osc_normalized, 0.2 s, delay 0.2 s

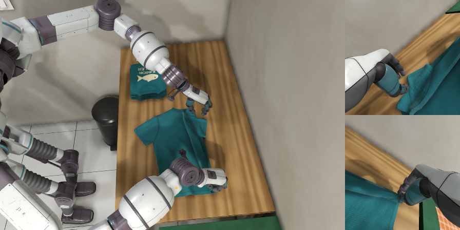R 860 -271 55, 6 -1 -100, 100 -1 6, 0, tips 22 49 154, 31 66 155, 6 62 153. L 849 111 76, 4 -1 -100, -98 21 -4, 29, tips 22 -33 153, 30 -83 155, 6 -82 154. Base. Camera 684 -688 1181, 2 58 -81, 100 -9 -3

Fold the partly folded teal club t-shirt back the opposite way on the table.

[0.000, 0.000, 0.000, 0.000, 0.000, 0.000, 1.00, 0.000, 0.000, 0.000, 0.000, 0.000, 0.000, 0.000, 0.000, 0.000, 0.039, -0.024, -0.034, 0.016, 0.008, -0.019, 0.52, 0.000, 0.000, 0.000, 0.000, 0.000, 0.000, 0.000, 0.000, 0.000, 0.000, 0.000, 0.000]
